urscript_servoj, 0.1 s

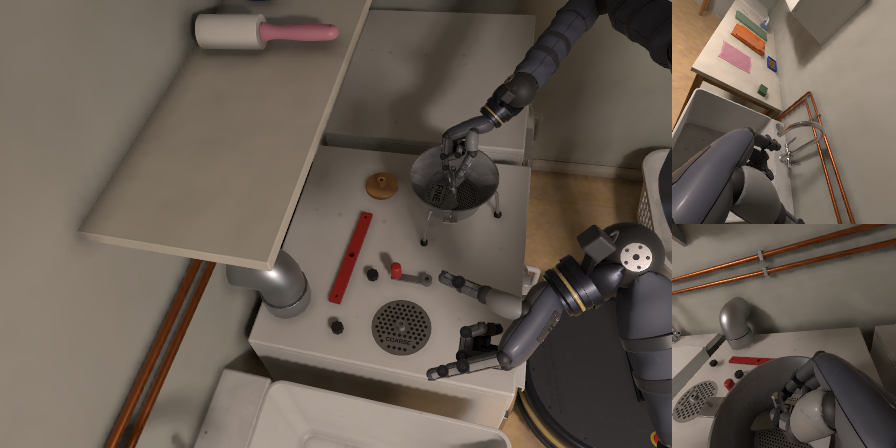R joints 60 74 -82 126 30 -29 114, 503 -181 999, 18 74 -65, 97 -26 -2, 1, tips 15 35 124, 16 57 125, 7 45 63, -10 43 56, -22 42 51. L joints 77 61 -43 127 35 -104 155, 559 329 1312, 94 -23 -27, -15 -95 29, 72, tips 15 12 123, 15 -106 124, 6 -44 74, -10 -40 66, -21 -39 60. Torso joints 737. Base. Camera 591 599 1915, 15 -57 -81, -99 -7 -13
servoj([1.0499, 1.2942, -1.4247, 2.1968, 0.5179, -0.5073, 1.9888]) # right
rq_move(253) # right
set_thumb([0.015, 0.035, 0.124]) # right
set_index([0.016, 0.057, 0.125]) # right
set_middle([0.007, 0.045, 0.063]) # right
set_ring([-0.010, 0.043, 0.056]) # right
set_little([-0.022, 0.042, 0.051]) # right
servoj([1.3392, 1.0566, -0.7507, 2.2102, 0.6194, -1.8228, 2.7113]) # left
rq_move(64) # left
set_thumb([0.015, 0.012, 0.123]) # left
set_index([0.015, -0.106, 0.124]) # left
set_middle([0.006, -0.044, 0.074]) # left
set_ring([-0.010, -0.040, 0.066]) # left
set_little([-0.021, -0.039, 0.060]) # left
set_torso([0.737])
set_base([0.000, 0.000, 0.0000])

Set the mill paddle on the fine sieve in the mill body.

rq_move(251) # right
set_thumb([0.015, 0.034, 0.124]) # right
set_index([0.016, 0.059, 0.125]) # right
set_middle([0.006, 0.045, 0.063]) # right
set_index([0.016, -0.106, 0.124]) # left
set_ring([-0.010, -0.041, 0.066]) # left
set_base([0.000, 0.000, -0.0006])
